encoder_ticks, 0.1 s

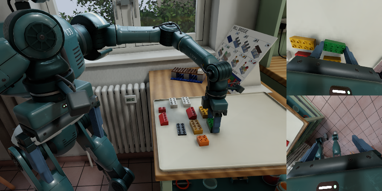R joints 78 44 -58 119 -86 115 -106, 376 -178 1075, 0 0 -100, 0 -100 0, 110. L joints 84 44 -101 79 -92 75 65, 530 279 874, 0 1 -100, 48 -88 -1, 62. Torso joints 418. Base. Camera 636 -314 1315, -50 73 -47, 84 53 -9
2940,2553,1388,3406,1075,3353,839,110,3004,2547,897,2949,1002,2898,2784,62,418,0,0,2048

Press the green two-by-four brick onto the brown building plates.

2940,2553,1388,3407,1075,3353,839,110,3023,2557,904,2965,1009,2919,2786,52,418,0,0,2048
